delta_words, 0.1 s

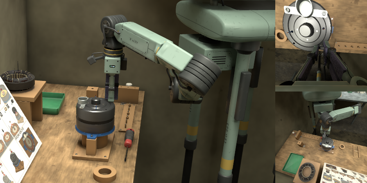R -55 587 1465, 0 100 0, -1 0 100, 14. Base. Camera 768, 2 36 93, 100 -6 0

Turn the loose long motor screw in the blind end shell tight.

R left 1 down 1 away 3 ccw 28 B500500500
